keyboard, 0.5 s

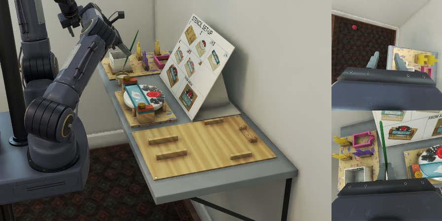R -162 703 1839, 58 78 22, 25 9 -96, 5. L -390 673 2025, 8 84 54, 92 -27 28, 45. Base. Camera 838, -1 47 88, 100 1 0

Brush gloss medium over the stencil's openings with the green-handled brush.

R> f31 s2 l1 x4
